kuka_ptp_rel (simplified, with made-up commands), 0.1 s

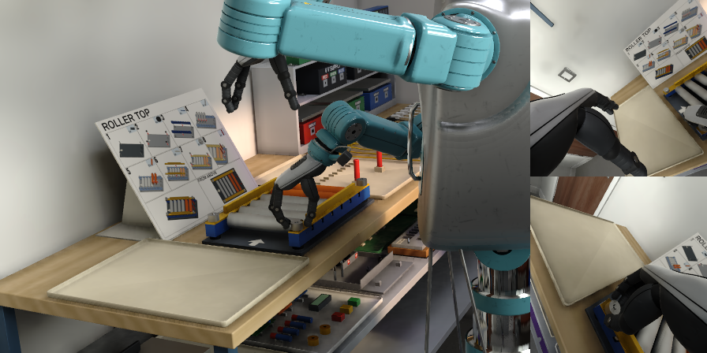R joints 28 20 -54 118 5 -88 45, 412 -50 68, 0 0 -100, 97 24 0, 27, tips 14 25 124, 22 68 125, 4 66 124. L joints 111 34 -86 128 72 -95 94, 412 89 336, 0 0 -100, -100 0 0, 96, tips 15 12 123, 21 -106 124, 4 -106 125. Torso joints 359. Base. Camera -131 1557 623, 34 -90 -26, -94 -33 -8

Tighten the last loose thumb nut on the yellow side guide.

R: PTP_REL {A1 3.02, A2 2.95, A3 -0.71, A4 -1.90, A5 10.58, A6 5.75, A7 -10.93}
R: GRIP(28.1)
R: SET_thumb({thumb_x 0.9, thumb_y 0.4, thumb_z 0.0})
